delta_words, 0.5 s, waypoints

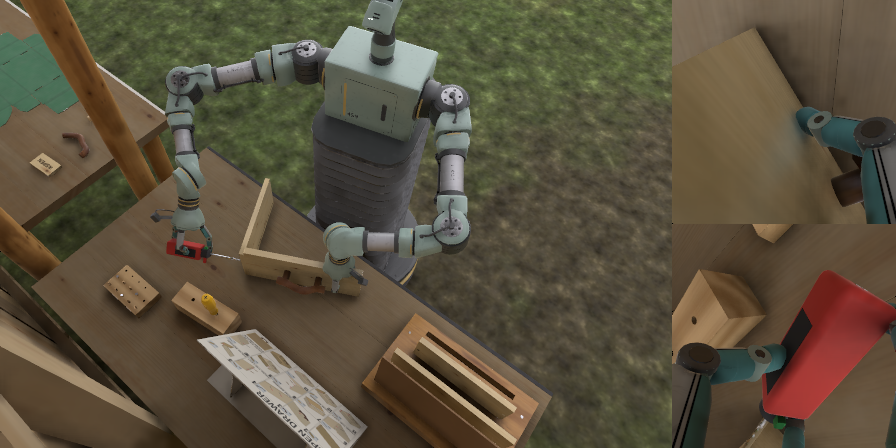R -424 1287 676, -13 81 -57, 21 58 79, 81, tips 0 -6 137, 60 44 147, -49 42 150. L 32 1321 602, -1 100 -2, -21 -2 -98, 11, tips 0 18 145, 5 -11 140, -5 -10 140. Base. Camera 2141, 2 86 52, 100 -2 0

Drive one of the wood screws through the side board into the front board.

R right 14 near 5 tipaway 0 close 15t500529470i476473504m524467499 L down 17 away 1 tipaway 1 open 32t500457465i468526459m533526458 B500500500
